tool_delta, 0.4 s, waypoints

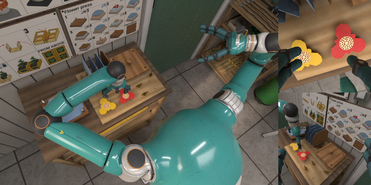R 303 502 472, -92 34 20, 15 -15 98, 126, tips 0 -75 146, 12 74 147, -12 74 147. L -37 788 377, -3 100 7, 98 2 18, 76, tips 0 47 146, 12 -46 147, -12 -46 147. Base. Camera 892, 9 89 44, 99 -10 0

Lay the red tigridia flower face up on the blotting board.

R500500500500500500500 L509565531495493514501t500500500i500500500m500500500 B500500500
